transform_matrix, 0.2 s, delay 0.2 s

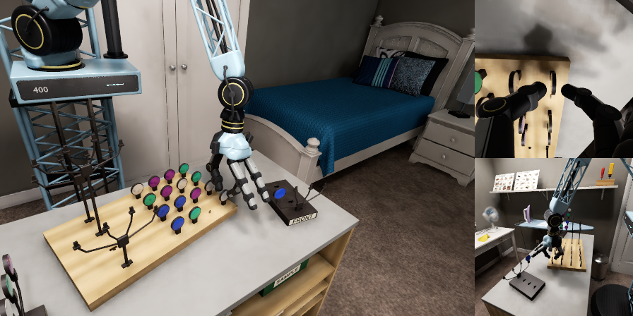R 594 339 88, 12 -12 -99, 96 28 8, 21, tips 0 -23 176, 30 124 157, 0 21 178, -30 125 157. Base. Camera 1136 -12 573, -70 50 -51, 53 84 9
matrix: -0.270 0.956 0.117 0.594 0.952 0.283 -0.115 0.339 -0.143 0.080 -0.986 0.088; gripper: 0.021; thumb: 0.000 -0.023 0.176; index: 0.030 0.124 0.157; middle: 0.000 0.021 0.178; ring: -0.030 0.125 0.157
base: 0.000 0.000 0.000

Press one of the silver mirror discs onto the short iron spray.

matrix: -0.267 0.957 0.117 0.595 0.953 0.280 -0.115 0.339 -0.142 0.081 -0.987 0.078; gripper: 0.022; index: 0.030 0.125 0.157; middle: 0.000 0.022 0.178; ring: -0.030 0.125 0.156
